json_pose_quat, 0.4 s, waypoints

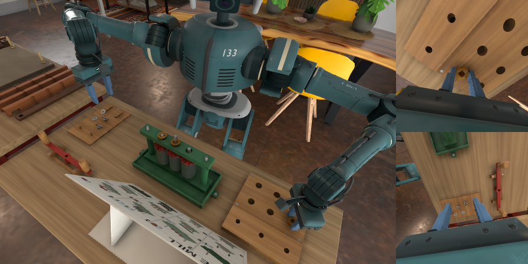R 308 -308 1026, 0 0 -100, 99 -16 0, 51. L 380 391 843, 0 0 -100, -94 -35 -1, 29. Base. Camera 740 201 1475, -66 -24 -72, -38 92 5
{"right": {"position": [0.308, -0.308, 1.026], "rotation": [0.001, 0.761, 0.649, 0.001], "gripper": 0.051}, "left": {"position": [0.380, 0.391, 0.843], "rotation": [0.003, -0.822, 0.569, -0.001], "gripper": 0.029}, "base": [0.000, 0.000, 0.000]}

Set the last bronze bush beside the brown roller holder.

{"right": {"position": [0.307, -0.308, 1.026]}, "left": {"position": [0.379, 0.369, 0.878], "rotation": [0.003, -0.812, 0.584, -0.002], "gripper": 0.001}}
